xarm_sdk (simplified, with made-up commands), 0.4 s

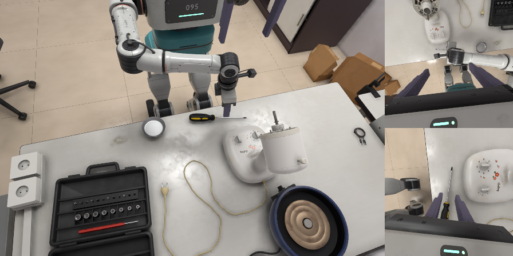R 465 74 83, 3 16 -99, 98 -22 0, 40. L 435 68 430, 0 0 -100, 0 -100 0, 128. Camera 903 -253 845, -44 19 -88, 28 96 7
right.set_servo_cartesian([465.5, 74.1, 82.9, -179.9, -9.4, 77.5])
right.set_gripper_position(266)
left.set_servo_cartesian([435.2, 68.2, 429.8, 180.0, 0.0, 0.0])
left.set_gripper_position(850)

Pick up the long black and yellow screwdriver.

right.set_servo_cartesian([464.6, 74.3, 54.2, -179.9, -9.4, 77.5])
left.set_servo_cartesian([435.3, 68.2, 429.9, 180.0, -0.1, 0.0])
